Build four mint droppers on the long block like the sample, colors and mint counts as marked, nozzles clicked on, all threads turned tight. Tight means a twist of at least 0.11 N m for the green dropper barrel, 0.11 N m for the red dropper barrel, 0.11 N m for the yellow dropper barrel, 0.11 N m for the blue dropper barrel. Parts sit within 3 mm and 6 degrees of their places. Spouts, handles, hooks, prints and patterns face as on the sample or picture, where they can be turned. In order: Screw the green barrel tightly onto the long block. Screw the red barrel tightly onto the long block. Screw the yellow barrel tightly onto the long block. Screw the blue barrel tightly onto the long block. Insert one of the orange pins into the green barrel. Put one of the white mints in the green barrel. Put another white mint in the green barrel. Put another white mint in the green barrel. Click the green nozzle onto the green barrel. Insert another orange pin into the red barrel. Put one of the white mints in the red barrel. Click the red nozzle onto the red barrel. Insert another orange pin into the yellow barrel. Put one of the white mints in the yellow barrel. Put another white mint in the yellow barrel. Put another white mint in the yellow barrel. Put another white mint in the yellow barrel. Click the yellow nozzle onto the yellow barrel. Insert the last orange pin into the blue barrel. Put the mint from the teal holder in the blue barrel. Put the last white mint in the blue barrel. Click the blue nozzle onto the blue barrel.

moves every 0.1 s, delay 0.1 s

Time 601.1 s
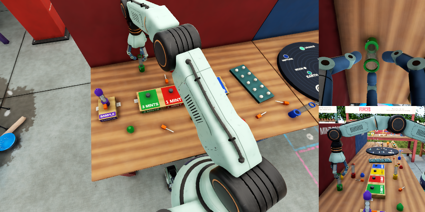C562 R471643405500600500475500403041t500471647i525514646m476514646e511566329 E486562

hold
Rt500506500i495497500m505497500
Rt500512500i490494500m510494500
R500501501t500512500i490494500m510494500
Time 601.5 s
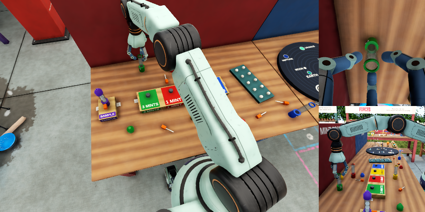C562 R471643405500600500475500403035t500475647i522513647m478513647e511566329 E486562

Rt500503499i496498499m504498499
Rt500509495i487492493m513492493
Rt500518490i477486485m523486485
Rt500523487i472484480m528484480
